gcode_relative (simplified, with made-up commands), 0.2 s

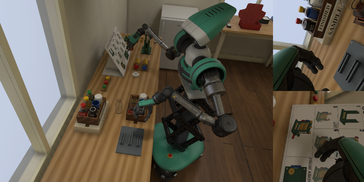R 409 -532 153, 31 -29 -91, 67 74 -1, 54, tips 15 12 124, 24 81 126, 6 81 125, -10 40 66, -22 40 59. L 421 338 193, 23 41 -88, -87 50 0, 38, tips 15 -20 124, 23 -73 125, 6 -73 125, -10 -40 66, -22 -39 59. Base. Camera 577 1094 1061, -11 -75 -66, -99 11 5

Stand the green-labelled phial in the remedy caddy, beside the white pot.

T1 G91 G1 X-6.5 Y-46.7 Z-1.8 A-0.2 B0.1 C-3.9 S53.9
T2 G91 G1 X0.0 Y0.0 Z0.0 A0.0 B0.0 C0.0 S38.1
